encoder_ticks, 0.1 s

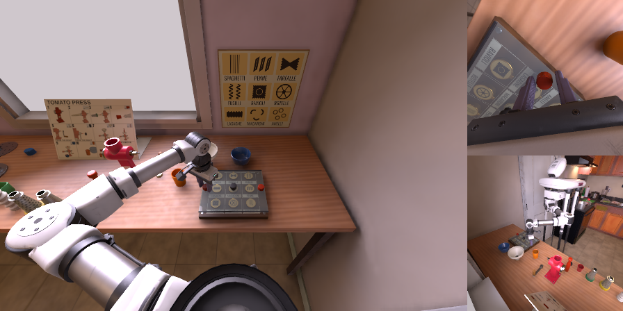R joints -72 90 93 115 91 88 170, 669 117 53, -1 1 -100, 54 84 0, 35. Torso joints 679. Base. Head 0 43. Camera 253 0 616, 73 0 -68, 0 -100 0
1224,3072,3111,3355,3087,3044,3982,35,679,0,0,2048,2049,2537

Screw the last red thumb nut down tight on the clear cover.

1225,3072,3112,3354,3087,3045,3959,41,679,0,0,2048,2047,2536
